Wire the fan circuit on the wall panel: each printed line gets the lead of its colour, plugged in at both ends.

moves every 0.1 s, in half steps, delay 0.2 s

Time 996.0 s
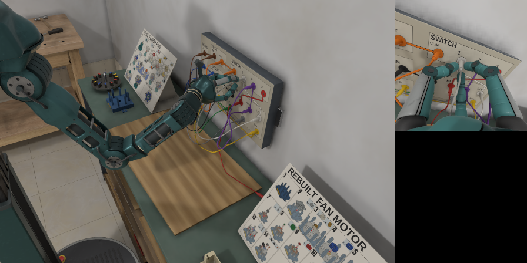C539 R530637484587500549548517414011t500487653i512507653m488507652e433675434

Rt500501499i498499499m502499499
R505500503t500507497i491495495m510494495
R509500505t500514492i483490488m518490488
R515500509t500515491i481489486m519489486
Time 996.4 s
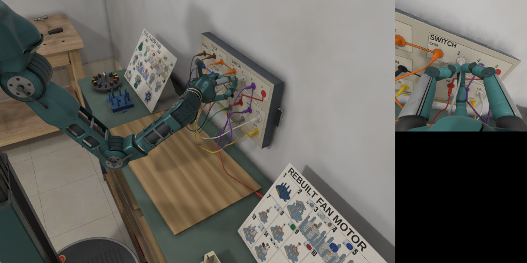C539 R530637484588500548547517414002t500491651i508504651m491505651e433675434

R523502512t500516490i480488485m521488485
R525504515t500517490i478487484m522487484
R527504517t500519488i475486481m525486481
R525502515t500520488i475485480m526485480
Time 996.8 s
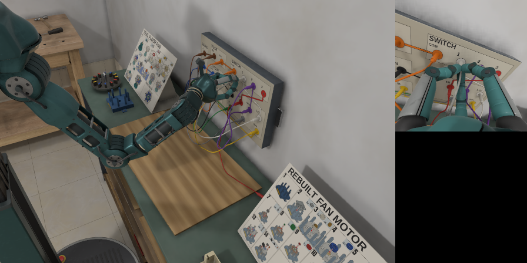C539 R531636485588500548548517414001t500492650i507504650m492505651e434674434

R528502516t500520487m526485479
Ri474485479
hold
Rt500522486i473484477m528484477
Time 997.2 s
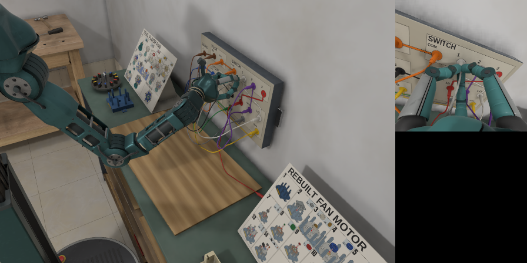C539 R532636485587500548548517414000t500492650i507504650m492505650e435674435

Rm529483477
Ri472484476
Rt500522485m529483476
R525504515
R513504507
R500502500
R496502498
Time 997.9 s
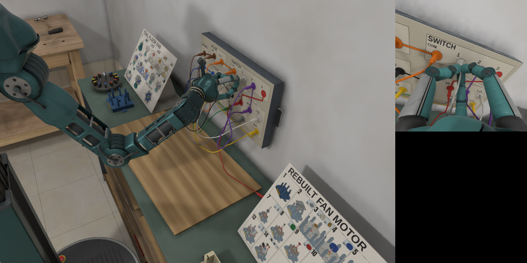C539 R532636485588500548548517414000t500492650i507504650m492505650e435674435

R496502498
R496502498t500520487i475485479m526485479
R496500498t500522485i472484476m529483476
hold
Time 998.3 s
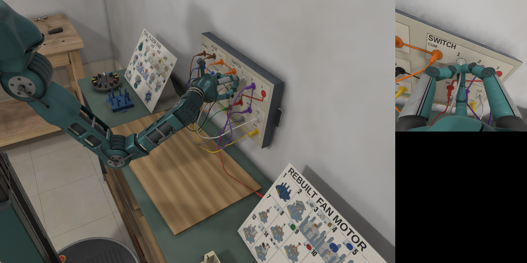C539 R532637485588500548547517414000t500492650i507504650m492505650e434675434

hold
Rt500520487i475486479m526485479
Rt500508495i488493491m513492491
Rt500493501i505503500m497502500
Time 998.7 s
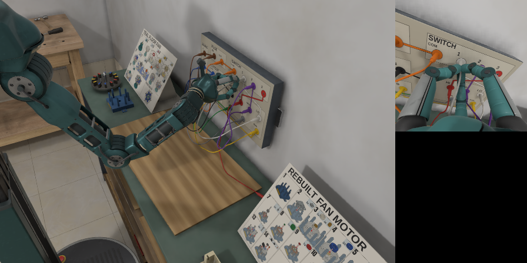C539 R532637485588500548547517414000t500492650i506504650m492505650e434675434

Rt500488502i511506502m491505502
Rt500487502i512507503m489506502
Rt500492502i509505503m492505502
Rt500498501i503502501m497502501
Rt500501500
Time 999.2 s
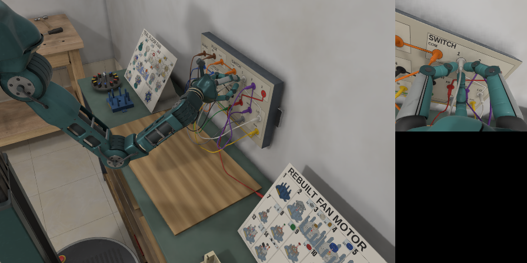C539 R531637485588500548547517414019t500481652i515509651m485509652e434675434

R500500500
R497500500
R492500496
R487500493
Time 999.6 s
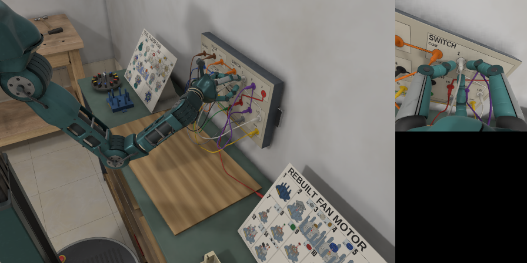C539 R531637485588500548547517414025t500479653i518510653m482511653e434675434

R479500486
R468500480
R453500471
R440498464
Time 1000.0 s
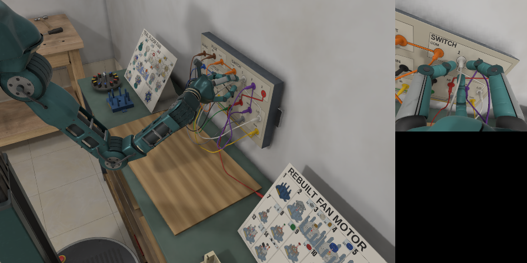C539 R528637484588500548547517414025t500480652i518510652m482510653e432676433

R429498460
R424498456
R421500453
R420500452
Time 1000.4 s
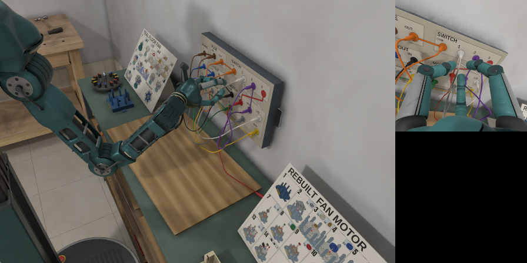C539 R516637477588500548547517414025t500480652i518510652m482510653e423681430

R429506444502502506500
R446516430504506517500
R460530419506510526500
R472542417507512531500
